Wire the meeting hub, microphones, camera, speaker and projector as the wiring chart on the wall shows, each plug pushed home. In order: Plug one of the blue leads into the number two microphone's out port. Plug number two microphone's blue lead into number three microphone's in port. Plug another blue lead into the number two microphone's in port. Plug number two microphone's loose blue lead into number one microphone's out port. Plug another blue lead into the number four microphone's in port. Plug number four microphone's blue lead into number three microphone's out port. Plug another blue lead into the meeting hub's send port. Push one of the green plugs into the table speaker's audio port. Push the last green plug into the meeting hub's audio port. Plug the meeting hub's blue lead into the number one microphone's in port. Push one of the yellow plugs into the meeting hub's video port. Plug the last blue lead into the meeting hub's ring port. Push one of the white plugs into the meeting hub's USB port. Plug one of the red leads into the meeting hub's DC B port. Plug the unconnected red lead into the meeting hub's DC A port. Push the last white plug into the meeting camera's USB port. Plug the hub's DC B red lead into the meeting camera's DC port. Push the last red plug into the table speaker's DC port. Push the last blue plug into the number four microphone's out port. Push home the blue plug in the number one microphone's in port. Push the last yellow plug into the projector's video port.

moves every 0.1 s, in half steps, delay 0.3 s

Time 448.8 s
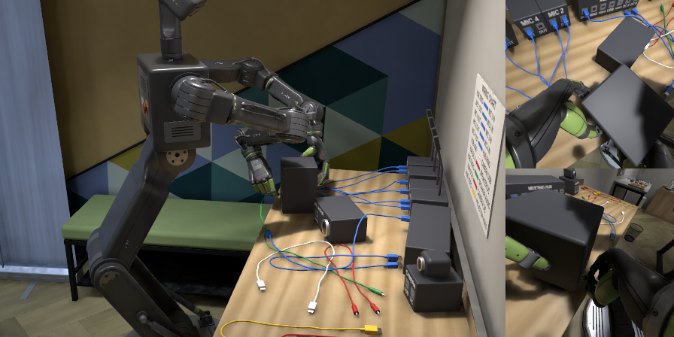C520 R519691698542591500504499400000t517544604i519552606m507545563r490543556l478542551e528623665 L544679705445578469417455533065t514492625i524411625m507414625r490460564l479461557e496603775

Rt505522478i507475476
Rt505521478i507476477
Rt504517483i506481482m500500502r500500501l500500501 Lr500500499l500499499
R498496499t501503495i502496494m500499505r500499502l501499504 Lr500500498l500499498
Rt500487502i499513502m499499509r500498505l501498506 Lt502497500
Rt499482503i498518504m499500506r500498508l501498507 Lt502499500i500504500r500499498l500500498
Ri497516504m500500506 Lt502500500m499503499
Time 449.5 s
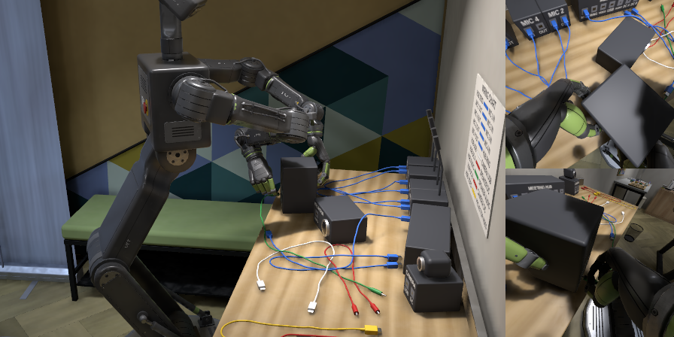C520 R519691698542591500504499400000t518543603i519551606m507545563r490543556l478542551e528623665 L544679705445578469417455533061t513489625i524412625m507415626r490459562l479460556e496603775

Rt499492501i498507501m500500504r500500504 Li500503500r499500500l501500500
Rt500499500i499500500r500500502 Lt502501500m500502500r500500501l501500502
Rt500502500 Lr500501502
R496502499i500498500 Lr500501502
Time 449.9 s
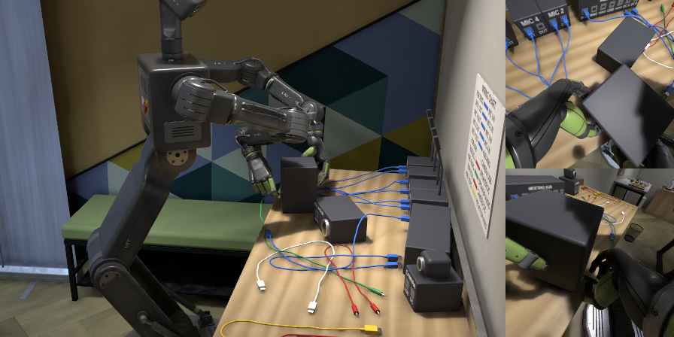C520 R519691698542591500504499400013t517527605i518567608m506544571r490540564l479539559e528622665 L544679705445578469417455533061t513490625i524412625m507415625r490458559l478460554e496603775

R493506499500498500500t500502500 Li500503500r500501502l500501502
R490510499i500498500e494514500 Lt501501500
R490510499500498500500t500501501e493516499 Lr500500501
R490508499500498500500 Lr500500501
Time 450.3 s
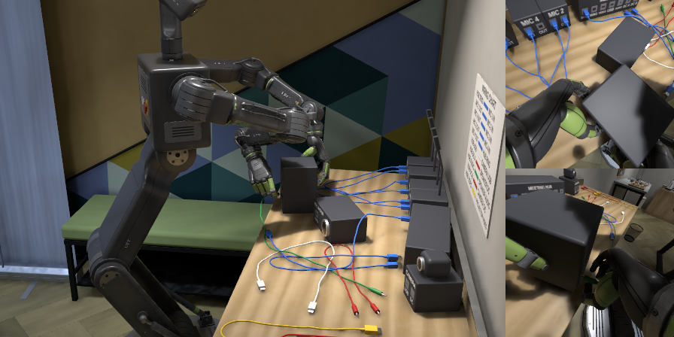C520 R518691698542591500504499400013t517527605i518567608m506544574r490540566l479539559e528623665 L544679705445578469417455533062t514490624i524412625m507415625r490459562l479460556e496603775

R492504501
R493504499500498500500t501501500 Lr500500501l500500501
R496500499
hold
